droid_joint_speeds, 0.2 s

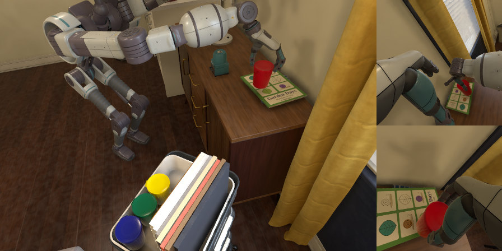R joints 134 2 -87 50 73 -70 39, 995 149 175, -5 0 -100, 98 19 -5, 81, tips 22 7 153, 30 108 154, 6 109 155. L joints 145 44 -56 106 69 -104 52, 714 180 515, 26 -1 -97, -97 0 -26, 119, tips 22 14 152, 30 -130 154, 6 -130 154. Torso joints 269. Camera 1248 -816 763, -42 57 -71, 84 53 -8

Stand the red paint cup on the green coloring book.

[-0.05, -0.51, 0.05, -0.77, 0.11, 0.15, -0.46, 0.45, -0.009, 0.000, 0.000, 0.000, 0.000, 0.000, 0.000, 0.000, 0.000, -0.01, 0.00, -0.01, 0.01, -0.01, 0.01, 0.00, 0.00, 0.000, 0.000, 0.000, 0.000, 0.000, 0.000, 0.000, 0.000, 0.000, 0.006]
